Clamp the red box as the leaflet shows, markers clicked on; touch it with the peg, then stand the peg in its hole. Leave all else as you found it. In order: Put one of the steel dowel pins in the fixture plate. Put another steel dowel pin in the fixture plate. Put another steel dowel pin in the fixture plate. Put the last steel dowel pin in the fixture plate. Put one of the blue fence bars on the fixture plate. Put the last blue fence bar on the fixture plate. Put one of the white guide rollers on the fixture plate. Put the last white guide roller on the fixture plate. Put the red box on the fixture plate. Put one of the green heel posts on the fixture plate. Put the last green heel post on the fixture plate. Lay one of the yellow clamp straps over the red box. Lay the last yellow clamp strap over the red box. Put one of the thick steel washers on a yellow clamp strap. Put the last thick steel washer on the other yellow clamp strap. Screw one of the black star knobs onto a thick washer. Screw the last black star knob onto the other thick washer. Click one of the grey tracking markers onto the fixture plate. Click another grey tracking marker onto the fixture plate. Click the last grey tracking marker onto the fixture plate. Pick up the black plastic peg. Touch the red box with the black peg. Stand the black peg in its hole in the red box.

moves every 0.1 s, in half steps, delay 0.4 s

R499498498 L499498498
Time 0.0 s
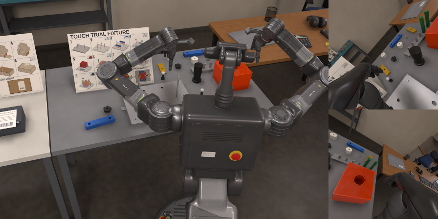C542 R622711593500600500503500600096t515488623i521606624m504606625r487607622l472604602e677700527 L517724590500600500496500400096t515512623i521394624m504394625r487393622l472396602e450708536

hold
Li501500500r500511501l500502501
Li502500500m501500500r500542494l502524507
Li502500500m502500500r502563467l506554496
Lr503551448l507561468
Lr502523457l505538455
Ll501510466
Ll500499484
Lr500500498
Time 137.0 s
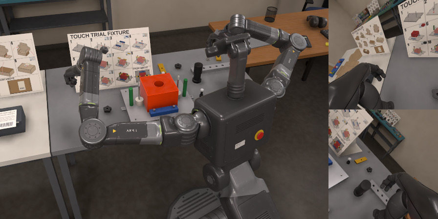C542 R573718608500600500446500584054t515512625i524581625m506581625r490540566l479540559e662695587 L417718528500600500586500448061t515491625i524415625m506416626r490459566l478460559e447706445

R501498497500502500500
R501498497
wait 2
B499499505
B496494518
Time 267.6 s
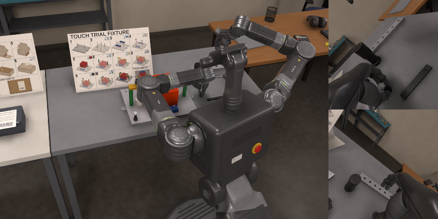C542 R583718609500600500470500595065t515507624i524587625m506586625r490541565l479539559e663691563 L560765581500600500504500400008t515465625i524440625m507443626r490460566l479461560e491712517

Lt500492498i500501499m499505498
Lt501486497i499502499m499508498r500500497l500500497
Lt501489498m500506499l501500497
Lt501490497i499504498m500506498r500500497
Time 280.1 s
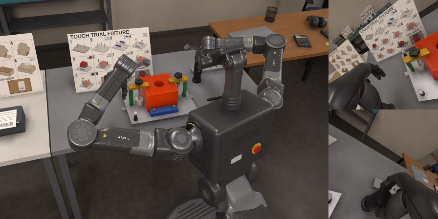C542 R557747615500600500496500600039t515520624i523574625m506574625r491541563l479539557e637691577 L461718521500600500554500416070t515496624i524411625m506411625r490460566l479461559e441696434

R502442499497500508500t503534489l500500498e513478490 L520472526514488457500
R504416500492498521500r500501497l500500498e530480484 L527466532516486447500
R499402494486498537500e547490482 L530466533519484444500
R488406479477498547500e547502483 L531464535521484443500
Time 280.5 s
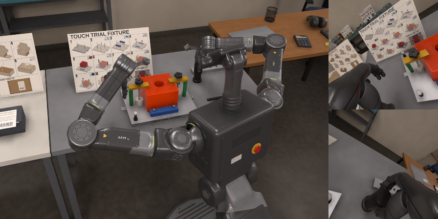C542 R557745615500600500497500600039t515519624i523573625m505573625r490540560l479540554e637691576 L462717523508600503556498417069t515495624i524412625m506412625r490460566l479461559e440696434

R471416460471498554500r500501499l500501499e538508488 L531466535520484441500
R455432443467498554500e525506491 L531468535520484441500
R444440433466498552500 L531468535520484441500
R443444429465498550500t502534490r499501499l500501499 L531468535520484441500
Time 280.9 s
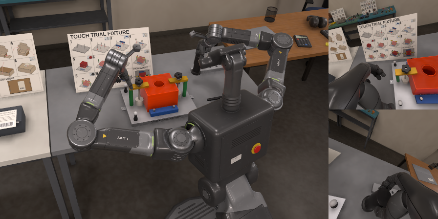C542 R555728613478597491495508600039t515519624i523573625m505573625r490541557l479540552e644688573 L469710530543589517561486422068t515495624i524412625m506412625r490460566l479461559e440698435

R444446427463498551500 L532470534520484441500
R442448427463498551500 L532470534519484444500
R442450427463498551500 L534470533519484444500e498516496
R440450428464498553500 L537472534519484444500e498514496
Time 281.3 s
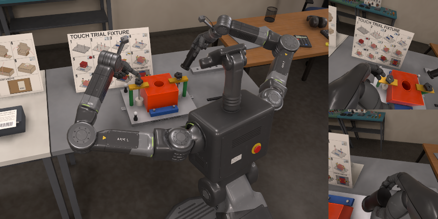C542 R544715600446579470487527595039t515519624i523573625m505573625r490542556l478541551e648690572 L476703538571562533560470426068t515495624i524412625m506412625r490460566l479461559e440701435

R438448424462498554500 L534474533519486444500
R438450424463498551500e490510507 L532476528517488453500
R443454429466498548500 L521482519511492467500
R449462439470498542500 L512490508506496484500
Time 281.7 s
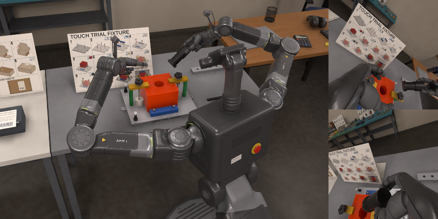C542 R531704586424546454473543586039t514519624i523573625m505573625r490543556l478542551e649694572 L483696546584525548554457428068t515495624i524412625m506412625r490460566l479461559e439705434

R463472455479498531500 L503496501502498495500
hold
hold
hold
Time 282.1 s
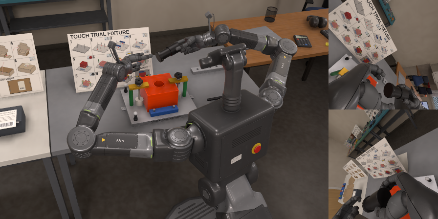C542 R519693572416508447457550575039t514519624i523573625m505573625r490543556l478542551e647695574 L488691551584500554546450427068t515495624i524412625m506412625r490460566l479461559e439707436

hold
R501498497
R501498497 L501498497
L508498503t500494500i500505500m500505500
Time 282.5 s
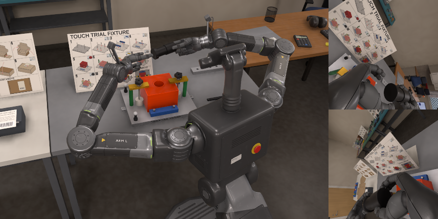C542 R516691569416500446453550573039t514519624i523573625m505573625r490543556l478542551e645696575 L487691551584500554547450427068t515495624i524412625m506412625r490460566l479461559e439707436

L522498510
L534498518t500494500i500505500m500505500
Rt504534489m501484495 L538498521t500495500i500505500m500505500
L532498519t500496500i500505500m500505500
L525498513t500496500i500505500m500505500
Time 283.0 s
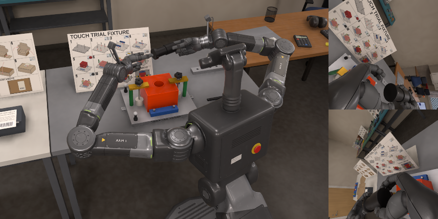C542 R516691569416500446453550573039t514519624i523573625m505573625r490543556l478542551e645696575 L489691552584500554547450427061t515491624i524416625m506415625r490460566l479461559e439706437

L516498506t500496500i500505500m500505500
Lt500496500i500505500m500505500
Lt500501500i500505500m500499500
Lt501489499i499505499m500504499r500500499l500500499
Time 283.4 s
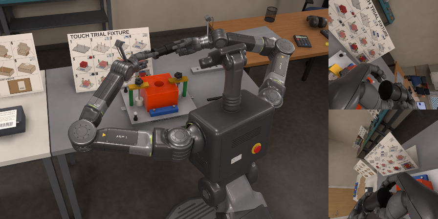C542 R516691569416500446453550573039t514519624i524573625m506573625r490543556l478542551e645696575 L495691556584500554547450427050t515486624i524421625m506421625r490460566l479461559e439705442

Lt502475495i499510498m500511497r500500497l500500497
Lt503465490i498515496m500516495
Lt503467491i498516497r500500497
Lt503466490i498518496m500518495r500500497l501499498
Ll501499498
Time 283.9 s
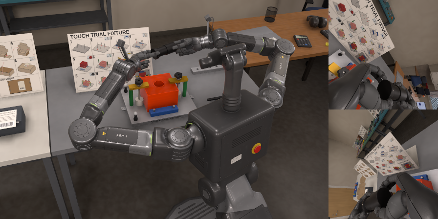C542 R517691569416500446453550573039t514519624i524573625m507573625r490543556l478542551e645696575 L496691556584500554547450427044t515483624i524425625m506423625r490460565l479461558e439705443

Rt503526493i498486497m500487496 Lr500500497l501499498
R501496497t501509499i499495499m500496499
Rt500499500i500501500m500501500 Lt502466490r500499497l500500498
Rt500499500m500501500
R501496497t500499500i500502500m500502500 Lt502474493i498513497m500514496r500499497l500500498
Rt500498500i500502500m500502500 Lt502476495i498512498m500513497l500499498
R504498500t501494500i500506500m500505500r500499501l500499501 Lr500499498
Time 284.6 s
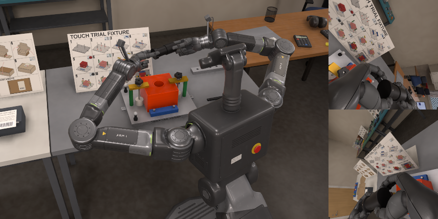C542 R517691569416500446453550573041t514518624i524574625m507574625r490543556l478542551e645696575 L496691556584500554547450427043t515482624i524425625m506424625r490460560l479460554e439705443

R523498512t501490500i500510500m500511500r501497503
R542500525m500511500r500498506l501498505 L502496499499500503500
R559500535t501496500m500505500l501499504 L505498498496504515500
R565500539503500497500r500500503 L510500498491508528500t502472493i498514497m500514496r499499500
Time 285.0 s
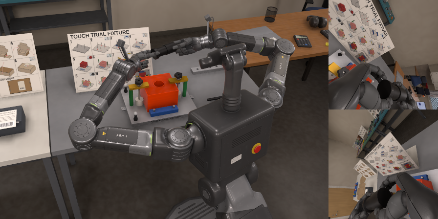C542 R516691569416500446453550573046t514516624i524577625m506577625r490543556l478542551e645696575 L496691556584500554547450427043t515482624i524425625m506424625r490459557l478459551e439705443

R571508543513498485500r500500502l501499503 L512504497487512541500t503468491i498515496m500516495
R577516545526494471500r500500502e537500479 L515506495485514550500t503465490i498517496m500517495e507460532
R576522543535492461500r500500502l501499503 L515506495483516556500e511448535
R570522539537492455500r500500502l500500502 L517504495483516556500e515448544
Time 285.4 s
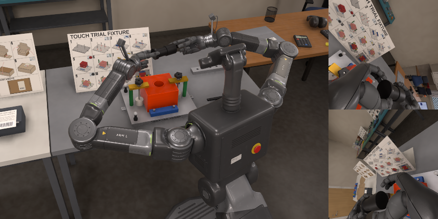C542 R525691575416500446454550573064t515507624i524586625m507587625r490540561l478540555e654701572 L496692556585506553549452427043t515483624i524425625m506424625r490458556l478459551e439703445

R566526536538492453500r500500502 L516506497482514554500t504465489e517452547
R564526537538492453500r500500502 L516508497482514554500t503473493i498513497m500513496r500499499e523448547
R564524537541492454500 L518506496483514556500t503475494i498511498m500512497l500499500
R564530537541492454500 L520510496483514556500
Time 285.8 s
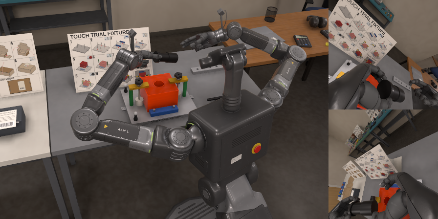C542 R540696584420527446461545580064t515507624i524586625m507587625r490540564l479538558e659700568 L499695555581541542556462427043t514483624i524426625m506424625r490457556l478459551e441694452

R564526535541492454500 L521508497483516556500
R562528536541492454500 L520510496483516556500
R561528534541492454500 L520510496482514554500
R561530534540492452500 L522510495483514556500
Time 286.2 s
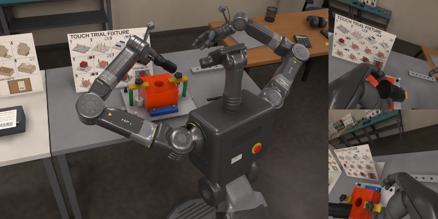C542 R554703592438563454469534589064t515507624i524586625m507587625r490540566l479539559e660697567 L502698554563573527561476424043t515483624i524425625m506424625r490457555l478458551e446684461

R562530532539492454500 L522512495483516556500t502472493i499514497m500514496e550448544
R560530532539492454500 L522514495484516553500t503469491i498516496m500516495e552454543
R553526527535494461500 L515526495488510538500t503466490i498517496m500517495e535472530
R542522521529496467500 L509536496493506523500t502473493i498513497m500514496
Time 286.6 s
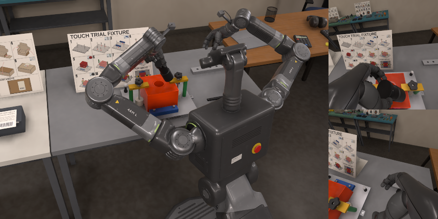C542 R568710600465589472472518594064t515507624i524586625m507587625r490540566l479539559e661696566 L505701553533594512559489420043t515483624i524425625m506424625r490457555l478458551e454674471

R523512512517498479500 L500528496t502476494i498512498m500512497
R508504503507498490500
Lt502475494
hold
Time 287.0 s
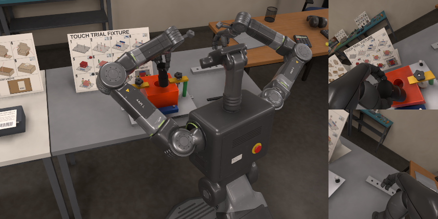C542 R581717607493600494471503596064t515507624i524586625m507587625r490540566l479539559e663696565 L507706553502600501554499416043t515482624i524426625m506424625r490457555l478458551e462668477

hold
R498496496
hold
R496496495
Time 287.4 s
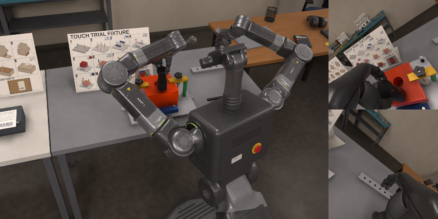C542 R583718609500600499470500595064t515507624i524586625m507587625r490540566l479539559e663696565 L507709552500600500553500415043t515483624i524425626m506424625r490457555l478458551e462668477

R496496495
L498496496t502472493i498514497m500514496
Lt502469491i498516496m500516495
Lt502471492i498515496m500515495
L498498496t502476494i499512497m500513496
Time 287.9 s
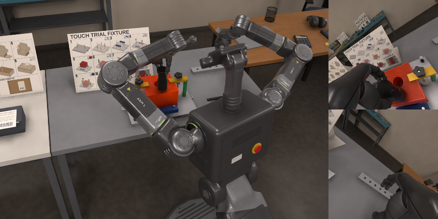C542 R583718609500600499470501595064t515507624i524586625m507587625r490540566l479539559e662696565 L507709552500600500553500415043t515482624i524425626m506424625r490457555l478458551e462668477

L499500498t502470492i498514497m500515496
L501506497499500503500t503467490i498516496m500516495
L502508499497500503500t503465490m500517495
L504510498496500506500
L502510499
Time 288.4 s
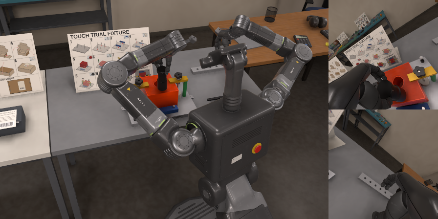C542 R583718608500600499470501595064t515507624i524586625m507587625r490540566l479539559e662696565 L507709552500600500553500415043t515483624i524426625m506424625r490457555l478458551e462668477

L501510497t502472493i498513498m500514496
L500510496t502475494i498511498m500512497
L500510496
L498498496t502470492i498515497m500515496
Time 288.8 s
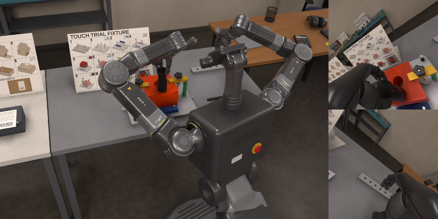C542 R583718609500600499470501595064t515507624i524586625m507587625r490540566l479539559e662696565 L507711553497600498553500415043t515482624i524426625m506424625r490457555l478458551e463668479

Lt502469492m500516496
hold
hold
hold
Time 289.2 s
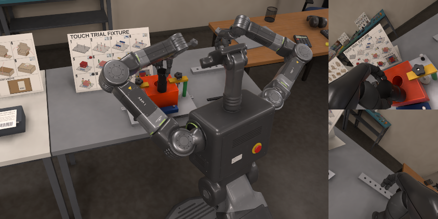C542 R583718608500600499470500595064t515507624i524586625m507587625r490540566l479539559e662696565 L508712553497600499553500415043t515482624i524425625m506424625r490457555l478458551e463669479

hold
L498486501t502472493i498514497m499515496
L495474509t502476495i498512498m499513497
L490476531t502476494
L484490548
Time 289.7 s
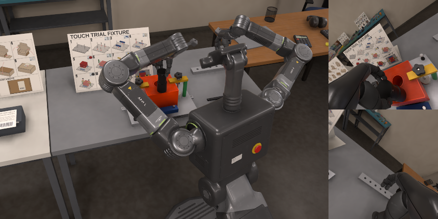C542 R583718608500600499470501595064t515507624i524586625m507587625r490540566l479539559e662696565 L508712553497600498553500415043t515482624i524425625m506424625r490457555l478458551e463669479

L482504554499500498500
L485508546t502472493i498514497m501514496
L489504525t503469492i498516497m500516495
Lt503466490i498517496m500518494
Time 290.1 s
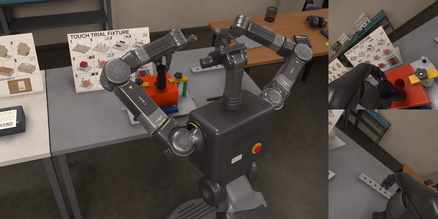C542 R583718608500600499470500595064t515507624i524586625m507587625r490540566l479539559e662696565 L506709558497600498553500415043t515482624i524425626m505424626r490457555l478458551e464669482

hold
L500498496t502473493i498513497m500514496
Lt502476494i498512497m500512496
hold
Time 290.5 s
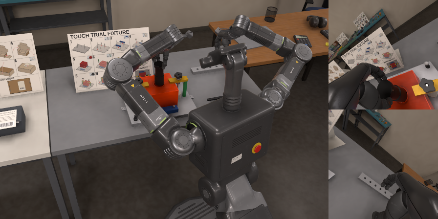C542 R583718609500600499470501595064t515507624i524586625m507587625r490540566l479539559e662696565 L504710565498600497553499415043t515482624i524426626m505424625r490457555l478458551e466671485

hold
L502498499501500502500t502473494m501513497
Lt502470492i498514497m500514496
L500502500t502467490i498516496m500516495
